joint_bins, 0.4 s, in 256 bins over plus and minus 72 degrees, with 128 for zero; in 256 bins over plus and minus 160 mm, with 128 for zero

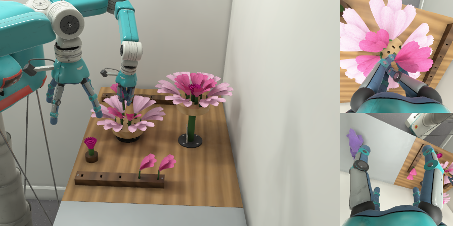R joints 106 44 -77 74 -71 100 143, 512 -152 448, 0 0 -100, 0 100 0, 126, tips 0 -73 123, 72 0 123, 0 72 123, -72 0 123. L joints 66 80 -84 118 91 -76 40, 335 363 172, -20 4 -98, -96 19 20, 0, tips 0 -22 112, 9 0 127, 0 -27 132, -9 0 127. Torso joints 549. Base. Camera 1065 -817 946, -35 78 -52, 90 43 4

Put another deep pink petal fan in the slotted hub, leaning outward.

128 128 128 128 128 128 128 255 128 128 128 128 128 128 128 128 128 128 128 128 122 123 126 124 122 133 128 0 128 128 128 128 128 128 128 128 128 128 128 128 127 128 128 128
